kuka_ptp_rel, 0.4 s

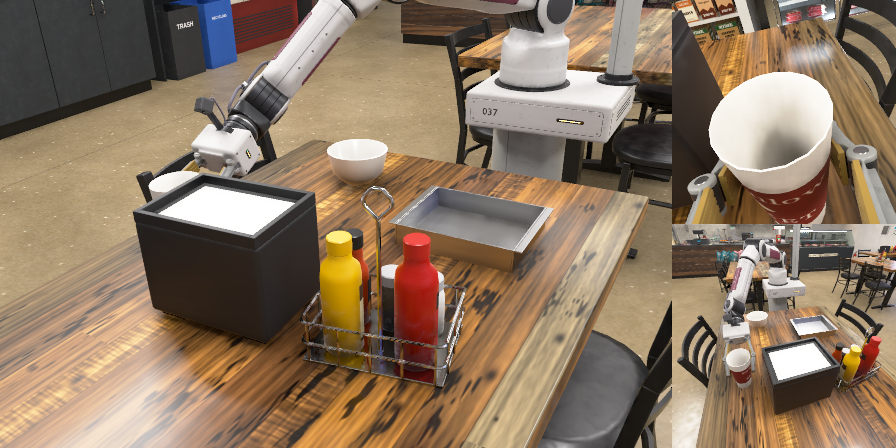R joints 29 71 61 -65 -30 48, 847 -321 77, 91 1 -42, 1 -100 0, 68. Camera 1496 419 519, -74 -49 -45, -53 84 -5

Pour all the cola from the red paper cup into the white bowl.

PTP_REL {A1 0.71, A2 -4.83, A3 5.78, A4 0.72, A5 -0.94, A6 -1.33}
GRIP(63.1)
